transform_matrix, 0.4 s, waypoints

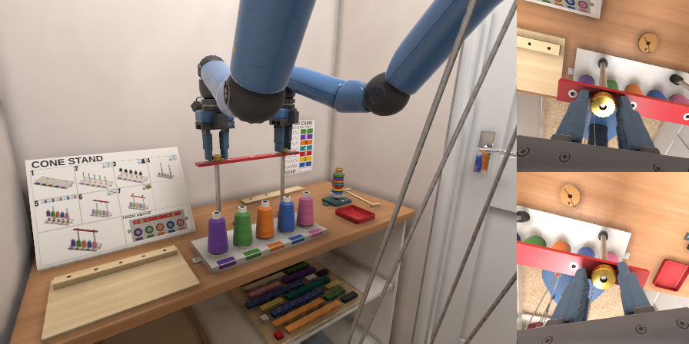R 594 -115 277, 0 0 -100, 41 -91 0, 38. L 592 118 276, 0 0 -100, 4 -100 0, 37. Base. Camera -116 417 424, 82 -51 -25, -53 -85 0
right matrix: 0.911 0.412 0.002 0.594 0.412 -0.911 0.002 -0.115 0.003 -0.001 -1.000 0.277; gripper: 0.038
left matrix: 0.999 0.040 0.000 0.592 0.040 -0.999 0.000 0.118 -0.001 0.000 -1.000 0.276; gripper: 0.037
base: 0.000 0.000 0.000

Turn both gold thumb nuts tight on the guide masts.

right matrix: 0.855 0.518 0.000 0.594 0.518 -0.855 0.001 -0.115 0.001 -0.001 -1.000 0.276
left matrix: 0.988 0.157 -0.001 0.592 0.157 -0.988 -0.001 0.119 -0.001 0.001 -1.000 0.275
